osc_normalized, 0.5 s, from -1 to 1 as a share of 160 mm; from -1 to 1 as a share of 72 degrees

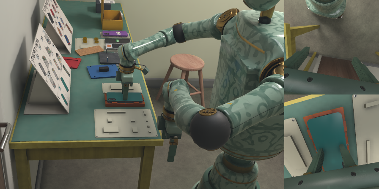R 442 -344 35, 1 0 -100, -4 100 0, 41. L 333 127 119, 0 0 -100, 0 100 0, 110. Base. Camera 581 1031 859, -14 -85 -51, -99 10 9

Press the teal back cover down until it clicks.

[-0.002, -0.004, 0.174, 0.000, -0.005, 0.001, 0.26, 0.002, -0.001, -0.001, 0.000, 0.000, 0.000, -1.00, 0.000, 0.000, 0.000]
